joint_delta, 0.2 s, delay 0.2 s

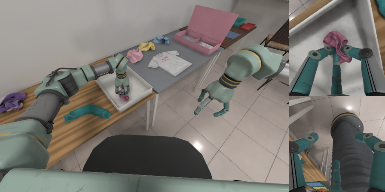R joints 90 62 -87 124 -113 106 26, 377 -259 1000, -10 14 -98, -99 -6 10, 89, tips 0 -53 147, 46 26 146, -46 26 147. L joints 73 24 -85 70 -138 107 145, 573 171 848, -7 7 -100, -68 73 9, 4, tips 0 17 147, 5 -4 146, -5 -4 146. Torso joints 397. Base. Head 3 52. Camera 102 2 1425, 62 3 -79, 5 -100 0

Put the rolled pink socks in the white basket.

R500500500500500500500501t500500500i500501500m500501500 L502479466459500525475496t500486493i487509491m514509491 B500500500
